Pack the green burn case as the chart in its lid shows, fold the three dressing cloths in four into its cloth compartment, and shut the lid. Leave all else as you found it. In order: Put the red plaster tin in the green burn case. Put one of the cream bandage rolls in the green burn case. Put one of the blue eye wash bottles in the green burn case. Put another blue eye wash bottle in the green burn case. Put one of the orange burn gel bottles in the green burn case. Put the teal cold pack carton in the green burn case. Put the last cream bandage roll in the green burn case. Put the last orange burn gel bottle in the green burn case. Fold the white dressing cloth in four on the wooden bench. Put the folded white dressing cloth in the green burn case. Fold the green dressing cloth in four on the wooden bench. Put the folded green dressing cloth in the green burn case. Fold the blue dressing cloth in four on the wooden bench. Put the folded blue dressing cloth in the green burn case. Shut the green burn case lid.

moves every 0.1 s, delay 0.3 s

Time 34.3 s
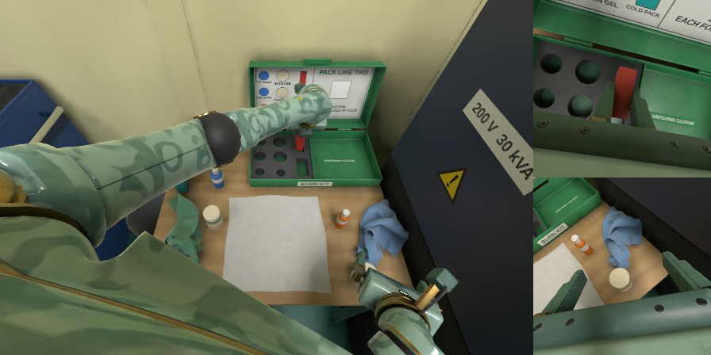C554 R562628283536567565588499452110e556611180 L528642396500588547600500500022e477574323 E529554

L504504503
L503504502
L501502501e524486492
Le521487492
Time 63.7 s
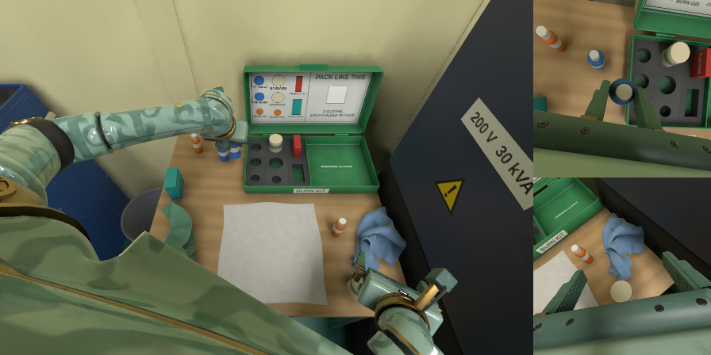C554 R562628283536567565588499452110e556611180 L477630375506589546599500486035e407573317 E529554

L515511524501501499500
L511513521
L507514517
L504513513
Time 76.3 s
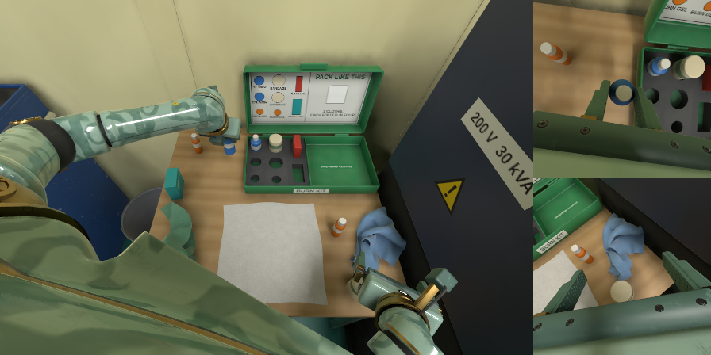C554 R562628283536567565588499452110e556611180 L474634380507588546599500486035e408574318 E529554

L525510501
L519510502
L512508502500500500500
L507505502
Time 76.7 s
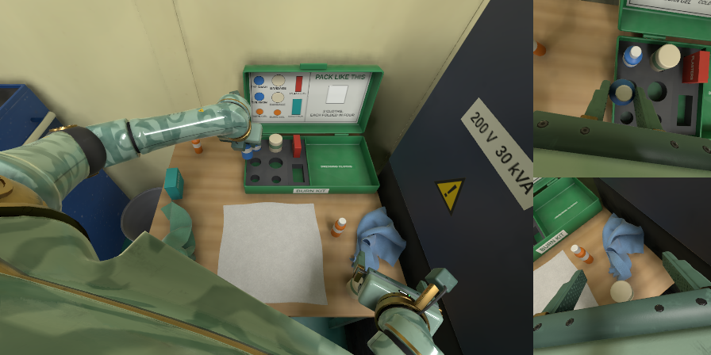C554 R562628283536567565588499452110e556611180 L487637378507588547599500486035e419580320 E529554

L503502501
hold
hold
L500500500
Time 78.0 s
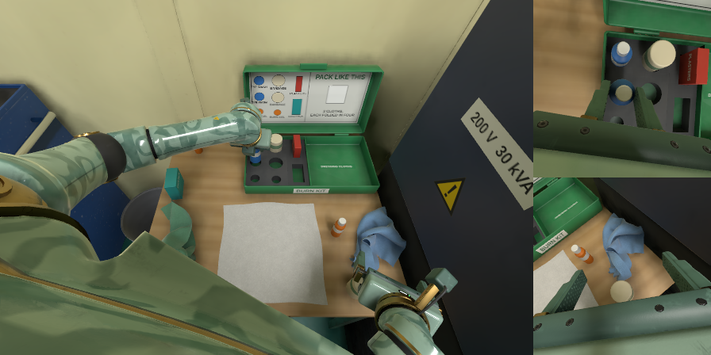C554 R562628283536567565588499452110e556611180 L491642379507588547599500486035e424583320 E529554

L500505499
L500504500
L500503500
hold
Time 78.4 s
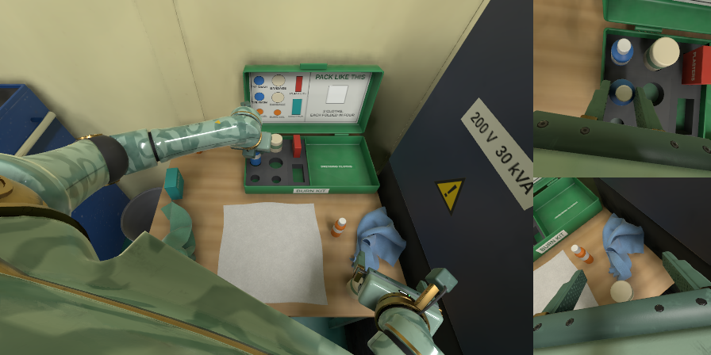C554 R562628283536567565588499452110e556611180 L491645379507588547599500486035e424584319 E529554

L500501499
hold
hold
hold
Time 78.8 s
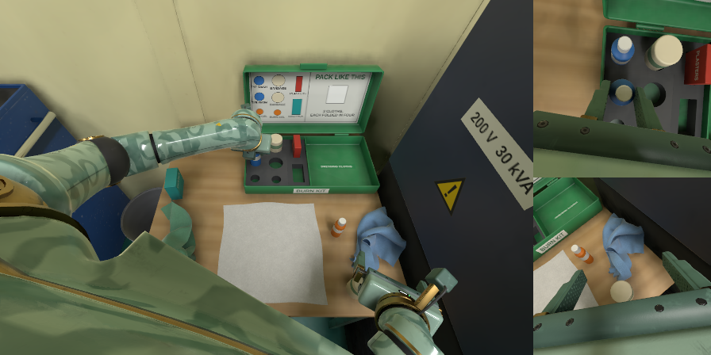C554 R562628283536567565588499452110e556611180 L491646379507588547599500486035e425584319 E529554

L500500500
L500501500
L500503500
L499505500
L499507500
L500507499
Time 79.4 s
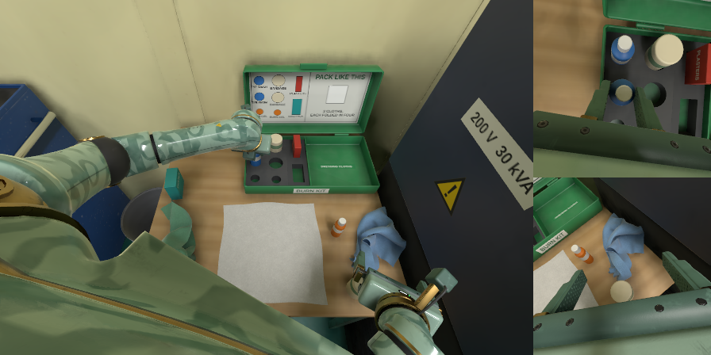C554 R562628283536567565588499452110e556611180 L491647379507588547599500486035e425584319 E529554

L500507499
L499506500
L499504500
L500502500
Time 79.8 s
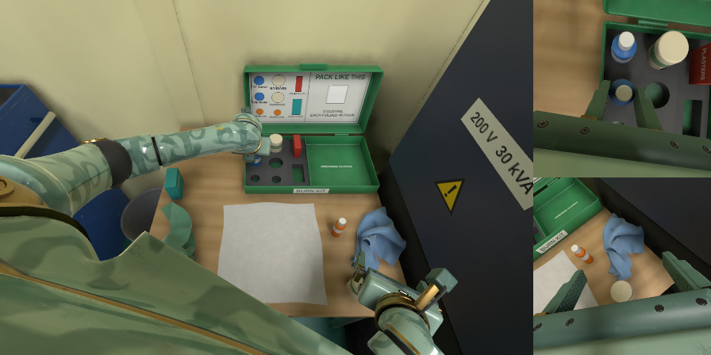C554 R562628283536567565588499452110e556611180 L491650379507588547599500486035e425585318 E529554

hold
hold
L500500500500500500510
hold
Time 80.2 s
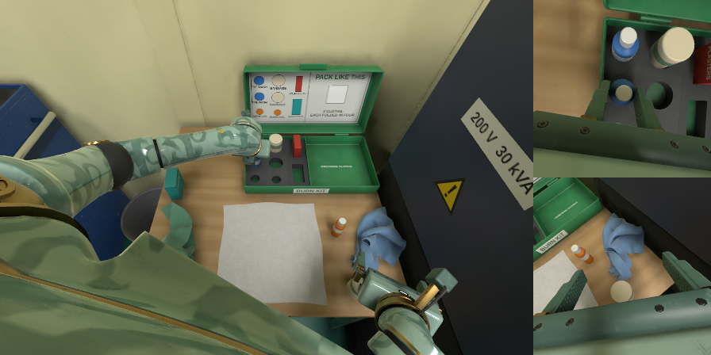C554 R562628283536567565588499452110e556611180 L490652379507588547599500486035e426586318 E529554

hold
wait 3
L500497498
L500493497
L499487495
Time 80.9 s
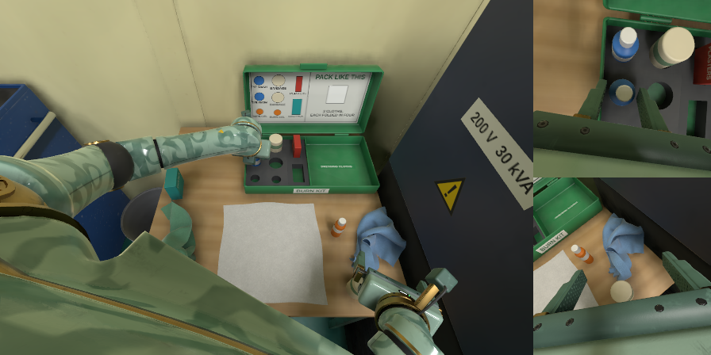C554 R562628283536567565588499452110e556611180 L490652379507588547599500486045e426586318 E529554

L498482494e491492504
L497479493
L495477493500500500503
L488479496500499500500
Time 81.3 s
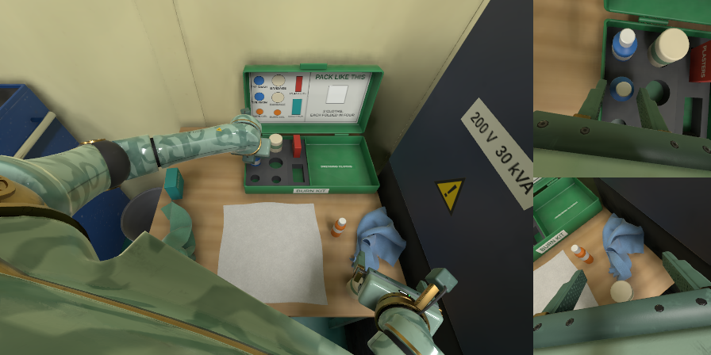C554 R562628283536567565588499452110e556611180 L490648378507588547599500486045e425585318 E529554

L479483500500498500500
L468489505500497500500
L461493509500497500504
L456495511500497500500
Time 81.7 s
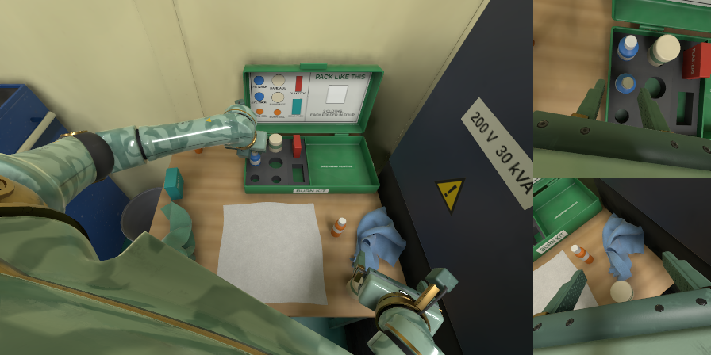C554 R562628283536567565588499452110e556611180 L486639376507588547599500486048e419581319 E529554

L455496512499497500500
L454496512499497500500
L454496512500496501503
L454496512500496501500
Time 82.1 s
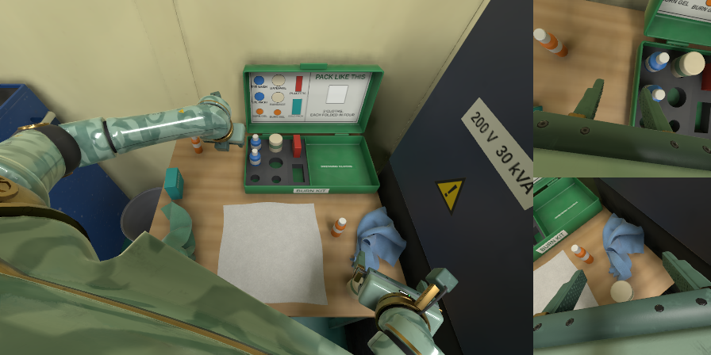C554 R562628283536567565588499452110e556611180 L470636379505588547600500491052e408575317 E529554

L456497512500497500500
L461500513500497500500
L467506512500497500500
L477510512
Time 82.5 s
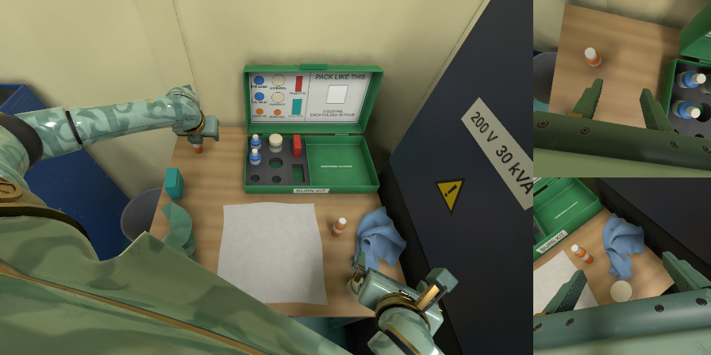C554 R562628283536567565588499452110e556611180 L451635385502588547600500496055e398567314 E529554

L486512511
L494512508
L498509505
L500505502
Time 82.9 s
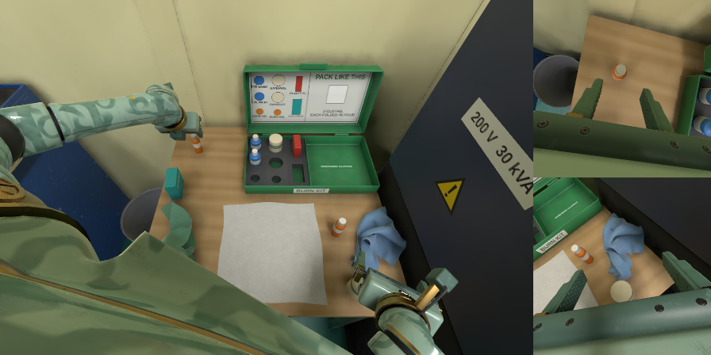C554 R562628283536567565588499452110e556611180 L439638390501588547600500499055e394564312 E529554

hold
hold
hold
L499501501
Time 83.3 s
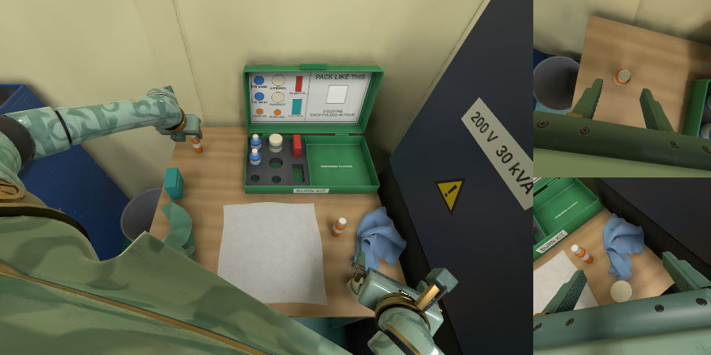C554 R562628283536567565588499452110e556611180 L438641392501588547600500499055e396566313 E529554

L499504503
L500508505
L500511506
L500514507500499500500
L500516509
L500516509
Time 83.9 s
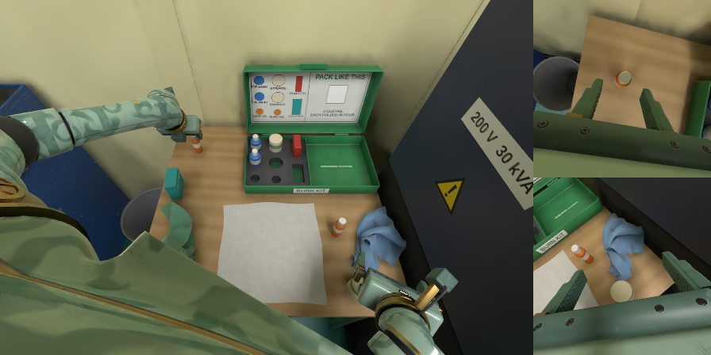C554 R562628283536567565588499452110e556611180 L438643393501588547600500499055e397568313 E529554

L500513507
L500509505
L500506503
hold
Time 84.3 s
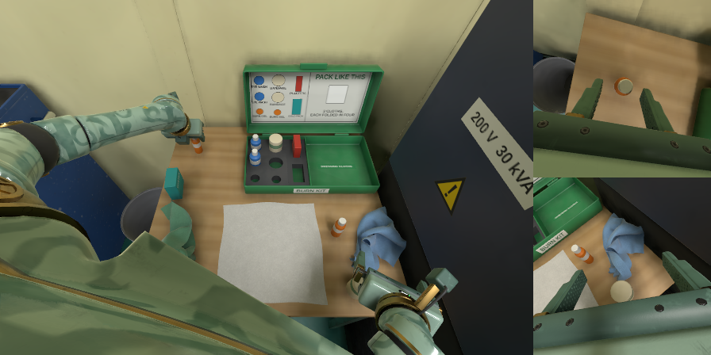C554 R562628283536567565588499452110e556611180 L438650397500588547600500500055e402572314 E529554

hold
hold
L500499500500500501495
hold
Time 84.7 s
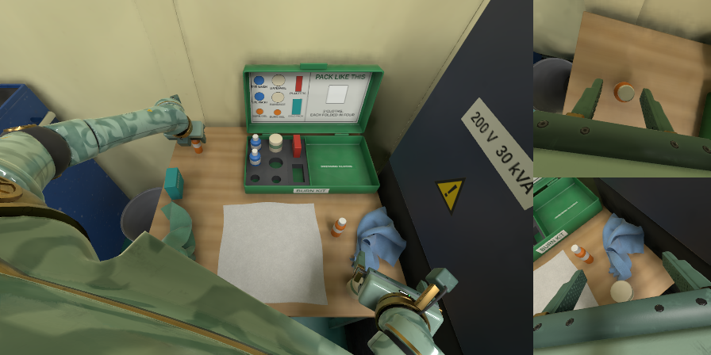C554 R562628283536567565588499452110e556611180 L438653398500588547600500500055e405574315 E529554

L500500500500500500495
hold
L500499500500500500495
L500499500
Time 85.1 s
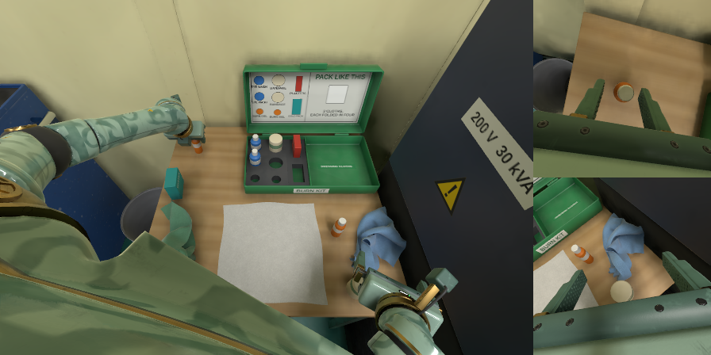C554 R562628283536567565588499452110e556611180 L438653398500588547600501500044e405574315 E529554

L500499500500500500495
hold
L500500499500500500495
hold
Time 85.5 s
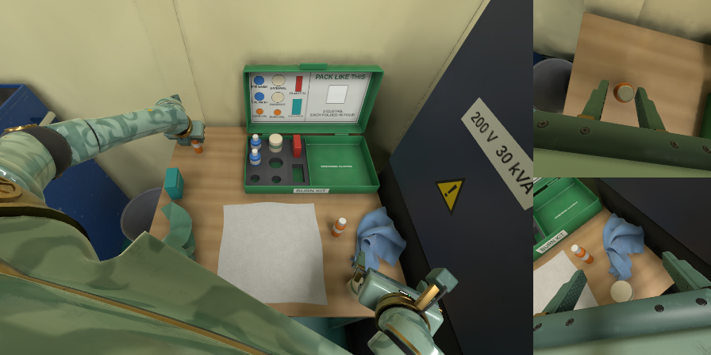C554 R562628283536567565588499452110e556611180 L438653398500588547600500500035e405574315 E529554

L500500500500500500495
L500499500
L500499500500500500495
hold
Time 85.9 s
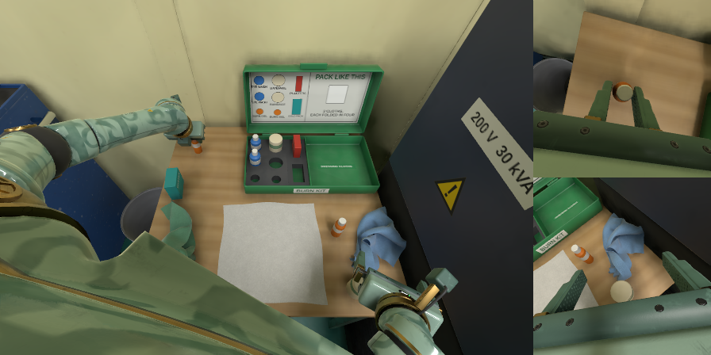C554 R562628283536567565588499452110e556611180 L438653398500588547600500500027e405574315 E529554

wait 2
L500496500
L500492500
L500486499
L501482499e492488501
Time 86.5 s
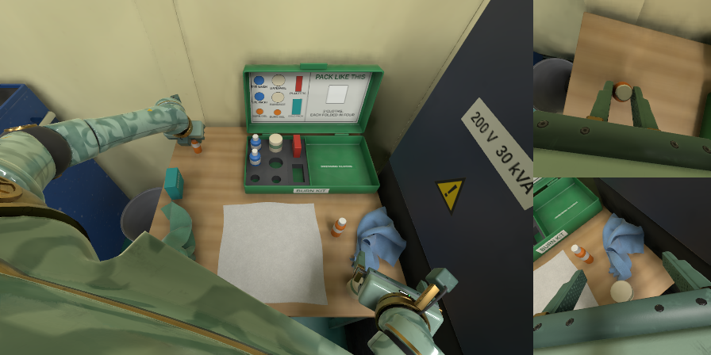C554 R562628283536567565588499452110e556611180 L438653398500588547600500500027e405574315 E529554

L502477497
L504475495
L509477488
L514481481
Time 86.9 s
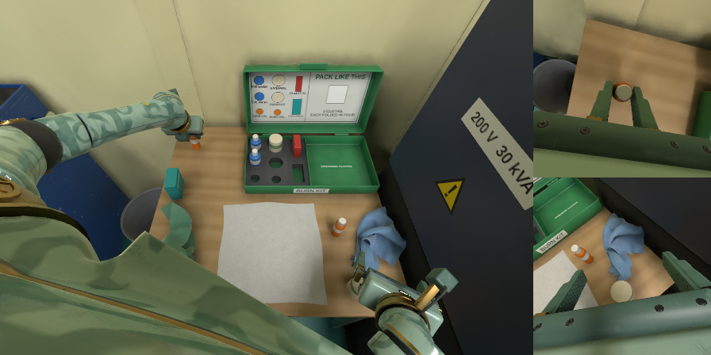C554 R562628283536567565588499452110e556611180 L438645398500588547600501500027e401570315 E529554

L521485473
L526488468
L529491465500501500500
L532493465
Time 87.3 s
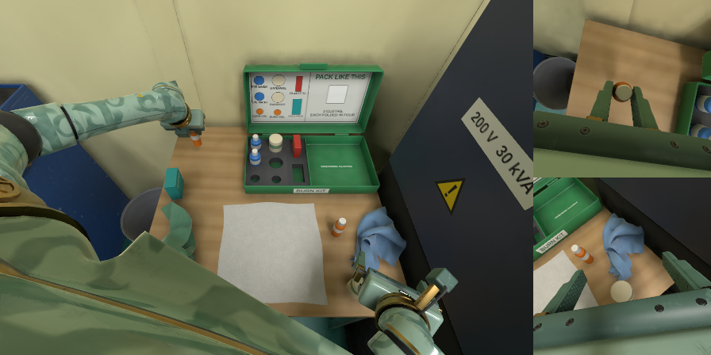C554 R562628283536567565588499452110e556611180 L442638392500588547600501500027e398566314 E529554

L535495467500502500500
L537497470500504500500
L540499473500506500500
L541501475499506499500
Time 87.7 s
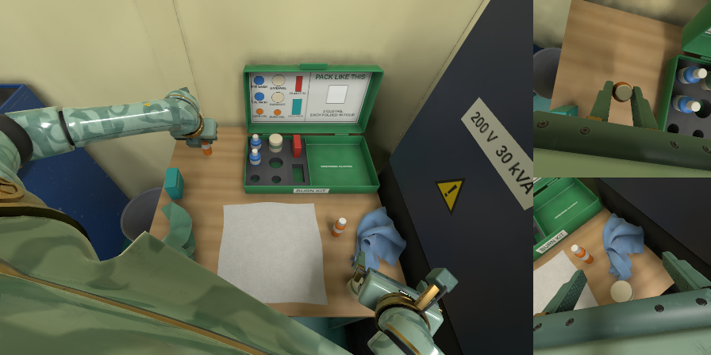C554 R562628283536567565588499452110e556611180 L455634378500588547600501499027e396566313 E529554

L541502478500506499500
L539503480500505500500e522517506
L535506485500504500500
L531508491
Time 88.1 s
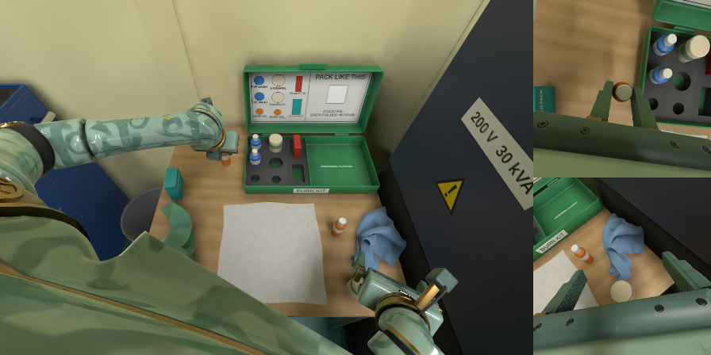C554 R562628283536567565588499452110e556611180 L471633367504588547600500491027e401572314 E529554

L525510496
L520509500500501499500
L514506501
L509504500
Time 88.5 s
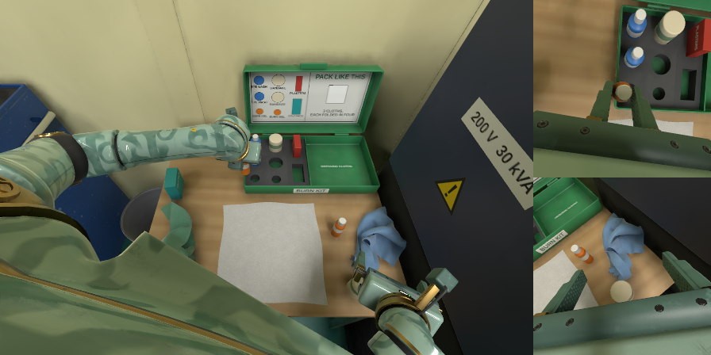C554 R562628283536567565588499452110e556611180 L485636361506588547599500486027e411579316 E529554

hold
hold
hold
L500501500
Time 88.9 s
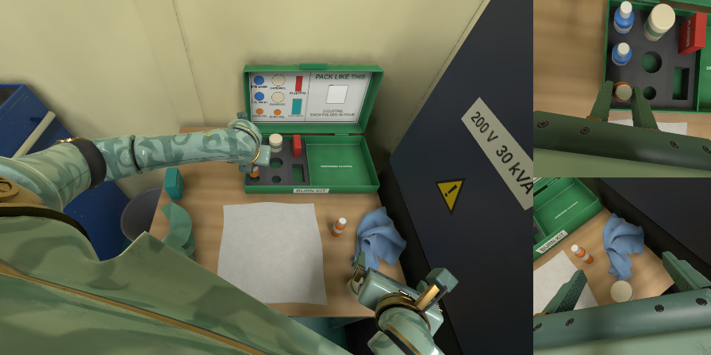C554 R562628283536567565588499452110e556611180 L490639362507588547599499485027e417583316 E529554

L500502500
L501503500
L501504500
L500505500
L499506500
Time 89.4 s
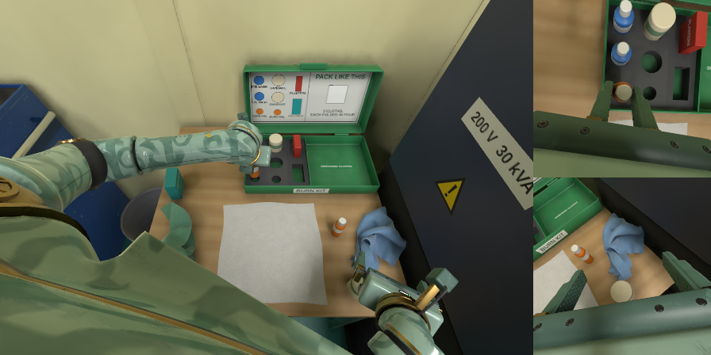C554 R562628283536567565588499452110e556611180 L490640362507588547599499485027e417583316 E529554

L499506500
L500506500
L500506500
L500506500
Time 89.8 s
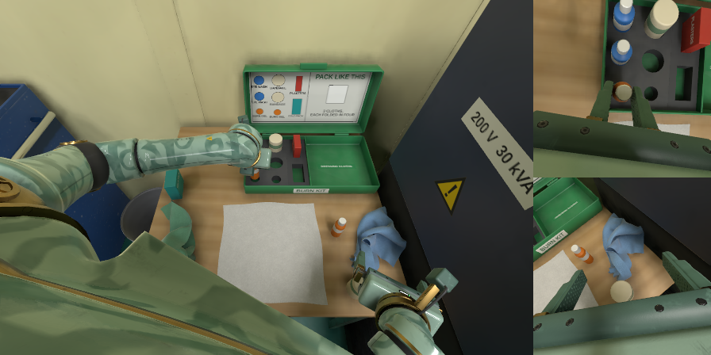C554 R562628283536567565588499452110e556611180 L490642362507588546599499485027e417584316 E529554

L500505500
L500504500
L500503499
L500502499
